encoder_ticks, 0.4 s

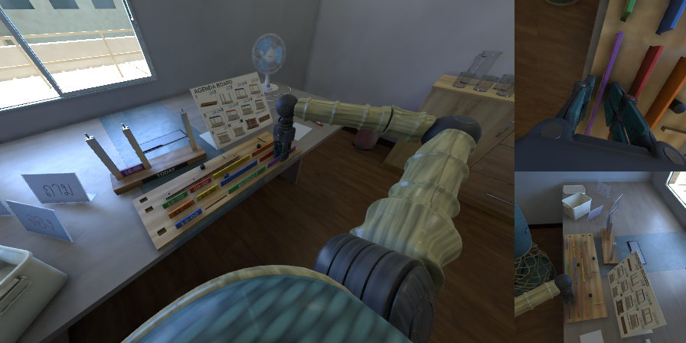R joints 145 85 36 118 -86 -89 -66, 562 -518 42, 0 0 -100, 99 12 0, 28. Torso joints 443. Camera 116 -49 545, 58 -43 -69, -59 -81 0
3702,3012,2455,3396,1074,1037,1301,28,443

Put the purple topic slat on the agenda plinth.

3702,3013,2455,3395,1074,1037,1300,0,443
